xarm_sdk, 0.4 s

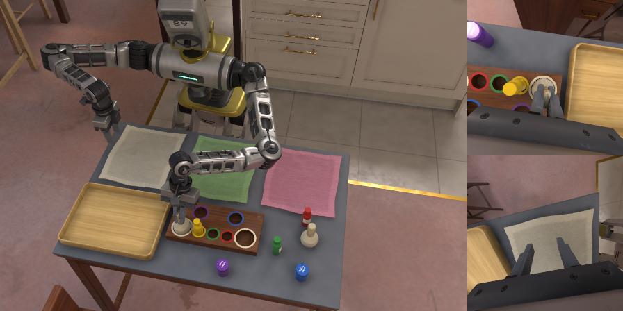R 331 -219 116, 0 0 -100, -99 -11 0, 46. L 566 140 83, 35 0 -94, 1 -100 0, 7. Base. Camera 1197 575 1300, -59 -23 -77, -32 95 -3
right.set_servo_cartesian([330.6, -218.9, 116.4, -179.9, 0.1, -83.6])
right.set_gripper_position(354)
left.set_servo_cartesian([565.8, 140.0, 83.1, -179.9, -20.2, 0.5])
left.set_gripper_position(56)
base.move(0.0, 0.0, 0.0)

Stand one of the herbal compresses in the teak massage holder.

right.set_servo_cartesian([330.5, -218.9, 116.5, -179.9, 0.1, -83.6])
left.set_servo_cartesian([565.8, 139.6, 75.9, -180.1, -19.6, 0.1])
left.set_gripper_position(55)
base.move(-0.1, 0.0, 0.0)
